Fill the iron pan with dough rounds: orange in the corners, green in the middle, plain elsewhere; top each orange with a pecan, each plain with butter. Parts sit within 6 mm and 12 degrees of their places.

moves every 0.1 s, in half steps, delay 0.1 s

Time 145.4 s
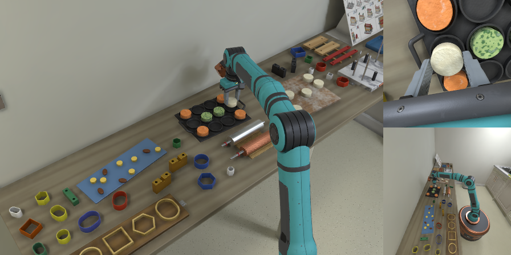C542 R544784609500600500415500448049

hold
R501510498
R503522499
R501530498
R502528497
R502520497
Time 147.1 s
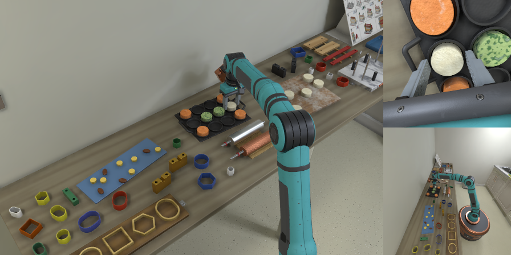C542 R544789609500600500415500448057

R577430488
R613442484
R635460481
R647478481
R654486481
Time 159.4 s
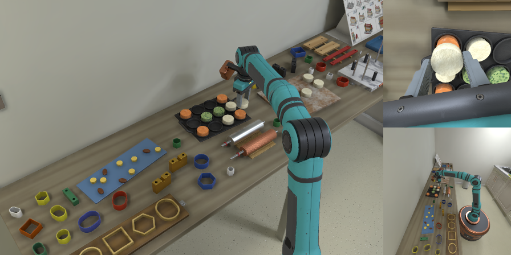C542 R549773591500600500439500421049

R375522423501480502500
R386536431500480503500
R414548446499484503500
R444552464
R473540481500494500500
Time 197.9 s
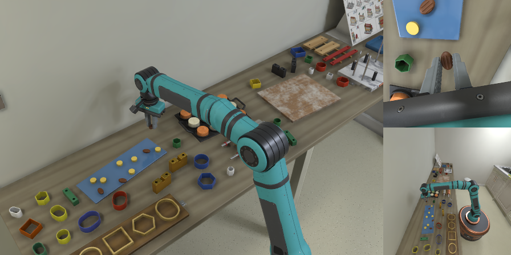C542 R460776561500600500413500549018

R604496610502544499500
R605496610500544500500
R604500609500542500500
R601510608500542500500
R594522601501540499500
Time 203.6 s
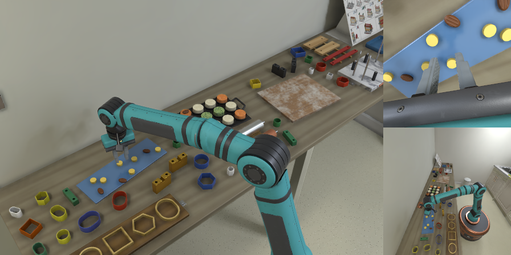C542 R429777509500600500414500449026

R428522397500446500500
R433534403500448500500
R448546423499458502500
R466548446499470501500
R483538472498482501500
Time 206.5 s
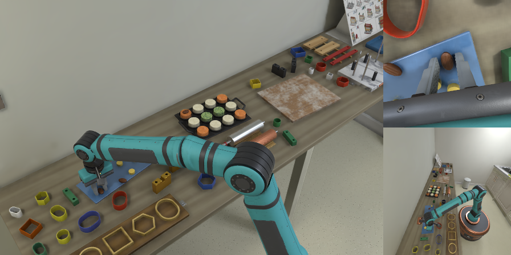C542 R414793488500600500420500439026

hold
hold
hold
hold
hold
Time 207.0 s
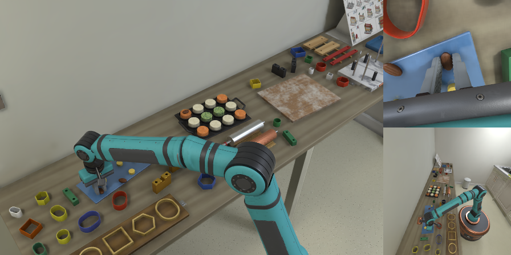C542 R414793488500600501420500439018

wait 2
R502478501
R505456504498498499500
R519426514500490500500
R540408530499480502500
R568416553499468502500
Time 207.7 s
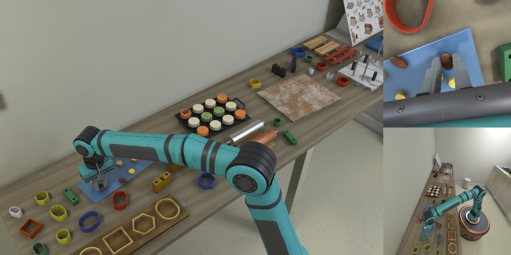C542 R416786489500600500422500437018

R591434572500460500500
R607462588500454500500
R614480592500450500500
R618492596500450500500
R618496596500450500500
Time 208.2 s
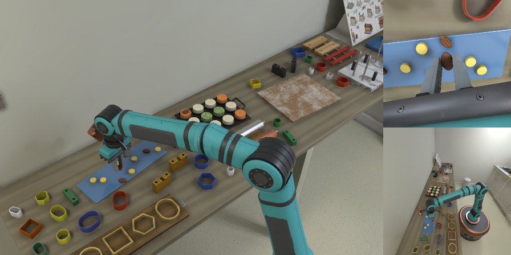C542 R436776505499600500445499416018

R618498597502450499500
R618498596502448499500
R618498594502448499500
R619496595502448499500
R618496595500450500500
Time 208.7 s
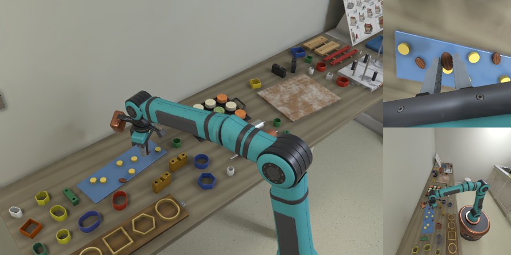C542 R456776523500600500474500403018

R617498596500450500500
R619498594500450500500
R618496595502450500500
R619496595502450498500
R618496595502448498500
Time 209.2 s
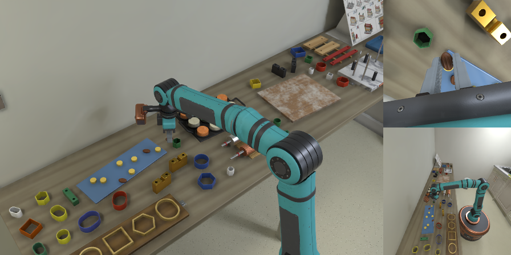C542 R481776543499600500511500401018

R619498595502448498500
R617502594500448498500
R613510591500450500500
R605522583500454500500
R582534564501464498500
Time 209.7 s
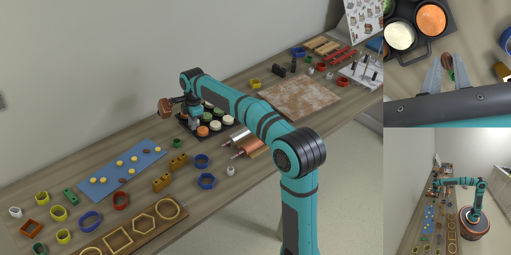C542 R502777560499600499541500409018

R557542543501474498500
R530532521
R514518508
hold
hold
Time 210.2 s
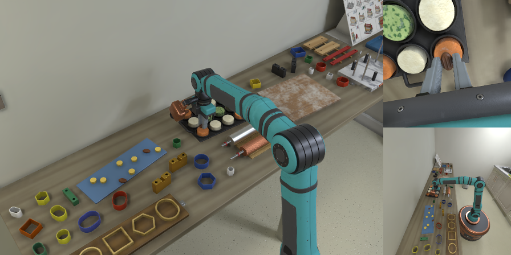C542 R511784568500600500554500416018

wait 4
R500496496
hold
R499496494
hold
hold
hold
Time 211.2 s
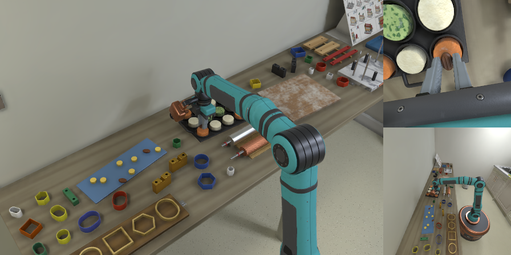C542 R510784567500600500554500416018

hold
R502508497
R505518496
R505522496
R502518497
R501510498502500501500
R499504497502500501508
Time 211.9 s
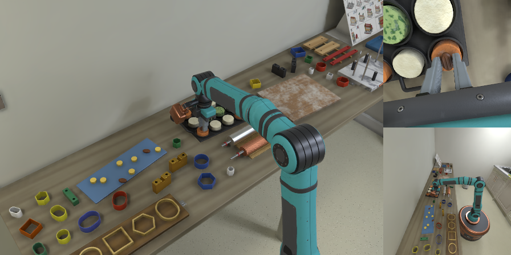C542 R511787567500600500554499416018

R501500498
hold
hold
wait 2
R499478497
R494460491
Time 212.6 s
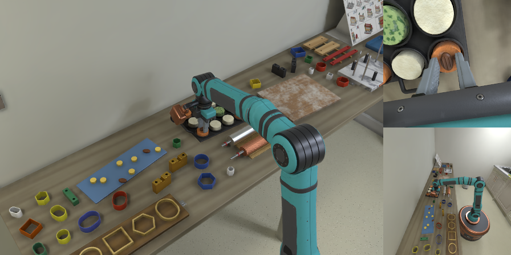C542 R511788567500600500554500416026

R471442472500506500500
R444438447500514500500
R418448424500520500500
R399464411500526500500
R391480404500528500500
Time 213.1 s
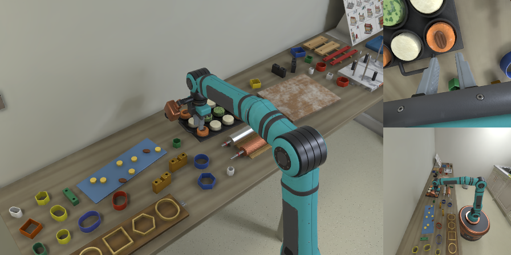C542 R504779561500600500549500413026

R389488401500530500500
R389494399500532500500
R389496398499532502500
R388498400499532502500
R387498400499530502500
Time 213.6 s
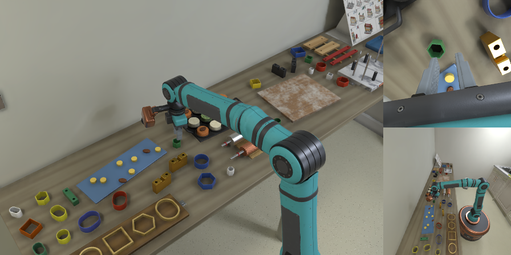C542 R483776543501600500531500405026

R387498400499530502500
R386498398500530500500
R387498399500532500500
R388498398500532500500
R388502400500532502500
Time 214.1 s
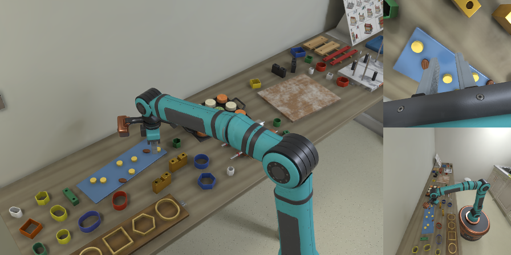C542 R458777522501600500508500400026

R390510401500530502500
R394528406500530502500
R404544414500528502500
R428552437500522502500
R455552459498516502500
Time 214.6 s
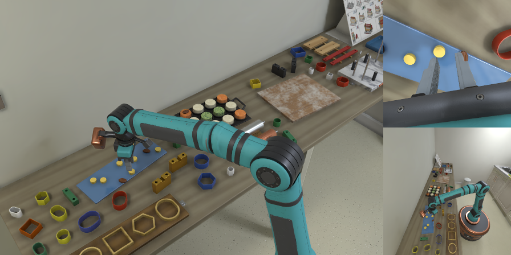C542 R439780505500600501489501401026

R479538479
hold
R499506496500502500500
hold
hold
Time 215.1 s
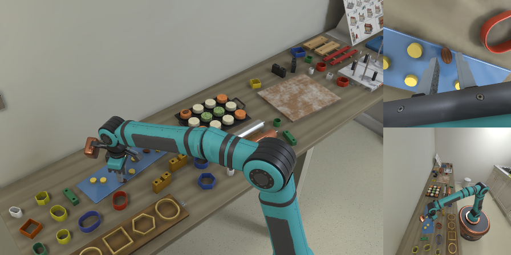C542 R433787500500600500482500402026

hold
R502498500
hold
R502498502
R502498502
R502498502
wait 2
R502510500500498500500
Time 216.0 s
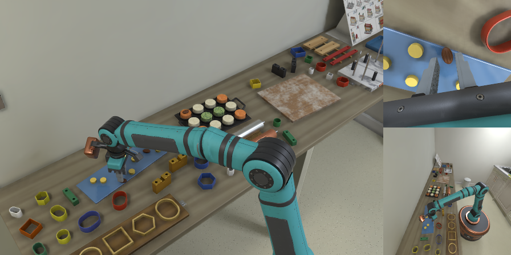C542 R433788500500600500482500402026

R502522500
R502528500
R502526500
hold
hold
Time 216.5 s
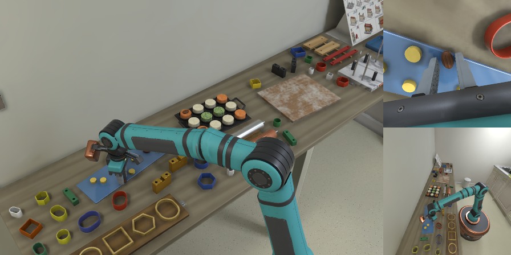C542 R433792500500600500483500402026

hold
R502500498500500500491
hold
hold
R502498500
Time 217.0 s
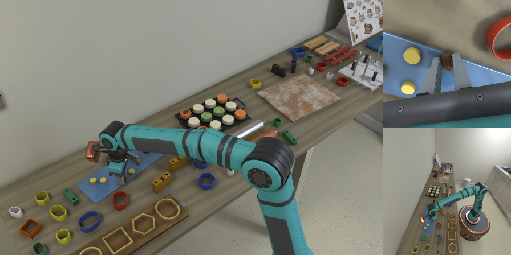C542 R433793500500600500483500402018

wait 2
R502478500
R505456503
R521424515500496502500
R544408531500492502500
R574416554500486502500
R597436574500484500500
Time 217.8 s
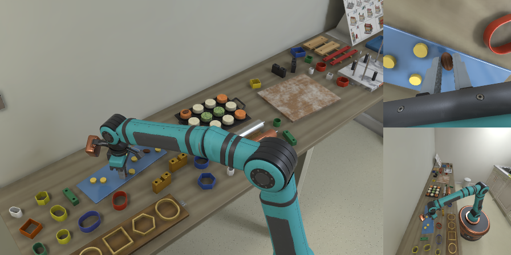C542 R435784502500600500484500401018

R612464587500480500500
R620482592500480498500
R623492595500478500500
R624496596500478500500
R623496596502478500500
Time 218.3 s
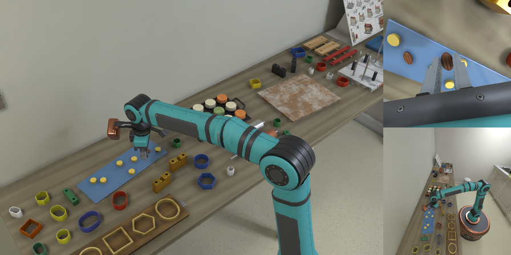C542 R458776520499600499498499400018

R625498595502478498500
R624500593502478498500
R623498595500478498500
R624498593500480500500
R624498595500480500500
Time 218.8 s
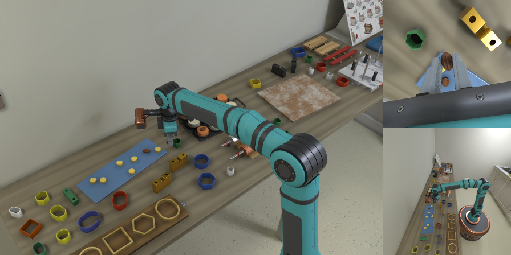C542 R482776539499600500513500401018

R624498595502480498500
R624496594502478498500
R622496593502478498500
R622496594500478498500
R622498594501478498500
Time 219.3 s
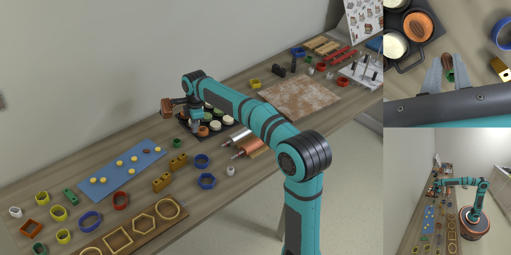C542 R506776558499600500527500404018

R622498595501478498500
R623498593503478499500
R623496594502478501500
R624498593502480501500
R622502595501480498500
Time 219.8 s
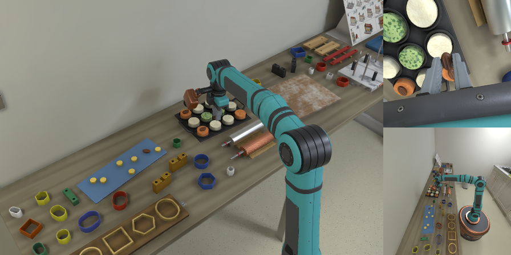C542 R528776575499600500540500408018

R621510592501480498500
R612522585501480498500
R588536565501484498500
R559542543
R531532521501494498500
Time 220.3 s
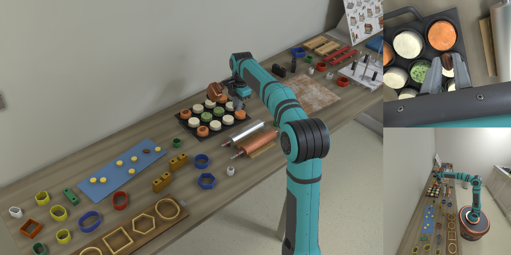C542 R551780593499600500553500415018

hold
hold
hold
R501498498
hold
hold
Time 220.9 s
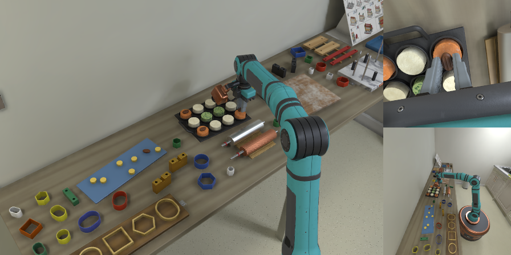C542 R554784595500600500554500416018

hold
R499496497
R499496494
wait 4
R501508498
R501516498
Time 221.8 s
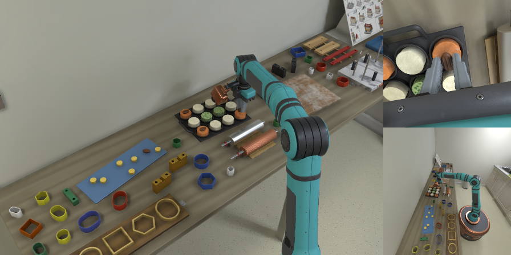C542 R554784595500600500554500416018

R501520498
R501516498
R499510497
R499504497500500500508
hold
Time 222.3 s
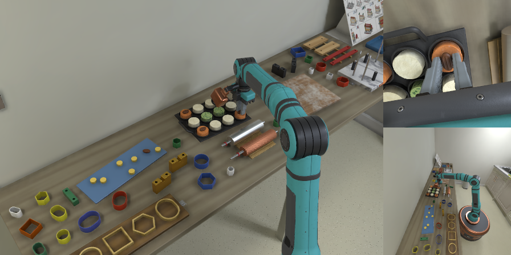C542 R554787595500600500554500416020

hold
hold
R502498497
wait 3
R499478497
R492458495
R465440480502506501500
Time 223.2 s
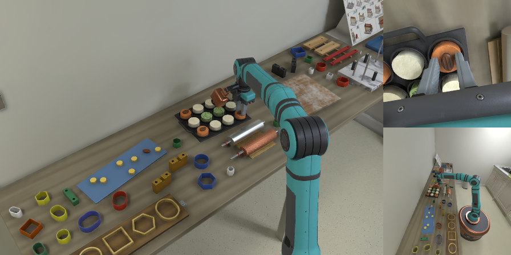C542 R553786595500600500554500416026

R434438462502510501500
R403448443500516500500
R384462433500520500500
R376478427500524500500
R372488425500526500500
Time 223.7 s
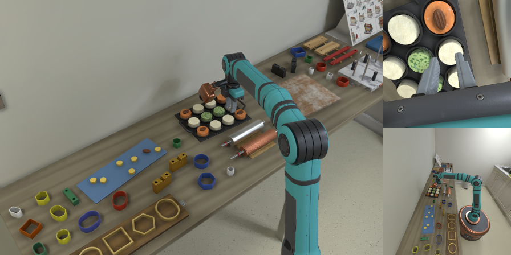C542 R536777586500600500545500411026

R370494425499526502500
R370496424499526502500
R369496425499524502500
R368496424499524502500
R370496424500524500500
